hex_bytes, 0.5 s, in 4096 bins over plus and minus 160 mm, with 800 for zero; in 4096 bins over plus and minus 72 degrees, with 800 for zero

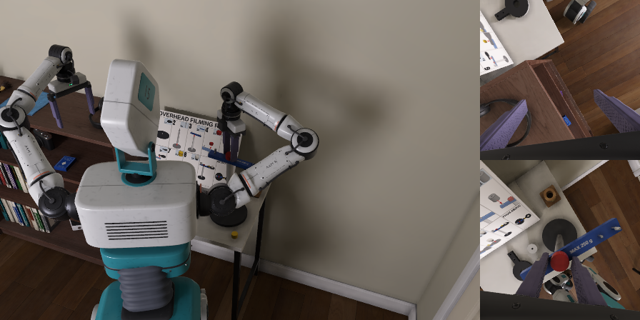R -3 895 1183, 0 100 0, 51 0 -86, 43. L -606 841 1320, 0 100 0, -64 0 -77, 128. Base. Camera 1929, 2 61 79, 100 -4 0

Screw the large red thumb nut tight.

800801800808804185A8F800800800800800800000800800800
